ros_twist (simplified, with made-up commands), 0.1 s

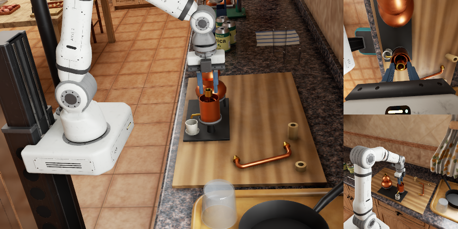R 489 34 174, 0 0 -100, 99 11 0, 34. Camera 683 -1153 784, -23 84 -50, 97 20 -11

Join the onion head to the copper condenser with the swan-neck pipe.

twist: {linear: {x: 0.042, y: -0.036, z: 0.116}, angular: {x: 0.00, y: 0.00, z: -0.35}}
gripper: {position: 0.034}
